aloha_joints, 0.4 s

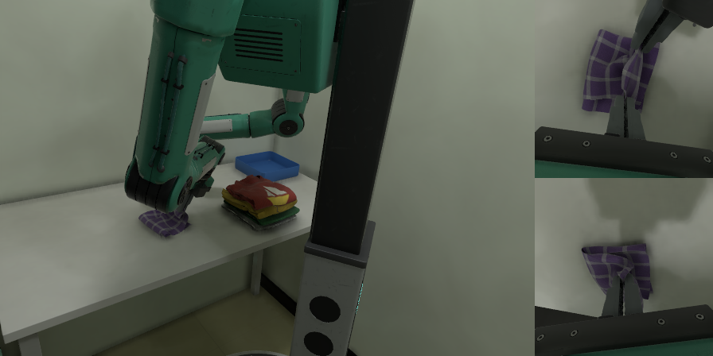R joints 8 22 -26 82 49 -82 43, 450 -187 64, -16 39 -91, -46 -84 -28, 4. L joints 18 -5 -79 75 -7 -80 58, 370 -147 66, 39 4 -92, -33 -93 -18, 2. Torso joints 920. Base. Camera -182 719 603, 29 -88 -38, -93 -35 9
[0.308, -0.081, -1.376, 1.301, -0.121, -1.405, 1.018, 0.02, 0.142, 0.383, -0.461, 1.436, 0.851, -1.428, 0.754, 0.04, 0.920, 0.000, 0.000, 0.000]

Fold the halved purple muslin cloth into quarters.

[0.331, 0.000, -1.349, 1.499, -0.059, -1.488, 0.968, 0.00, 0.195, 0.374, -0.498, 1.536, 0.809, -1.570, 0.876, 0.05, 0.921, 0.000, 0.000, 0.000]
